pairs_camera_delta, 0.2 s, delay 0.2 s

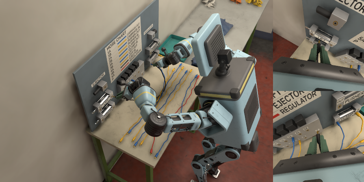R 142 -200 1926, -55 11 83, 70 -48 53, 13. L -115 34 1623, -71 35 61, 21 -72 66, 12. Base. Camera 1489, -6 -69 -72

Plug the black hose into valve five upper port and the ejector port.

R: position x=-69 y=+50 z=+37 rotation rx=-0.9 ry=-8.5 rz=-8.4 grip=-12 | L: position x=-26 y=-37 z=-9 rotation rx=+0.7 ry=+10.3 rz=+10.7 grip=-12 | base forward=+0 left=+0 turn_left=+0.0
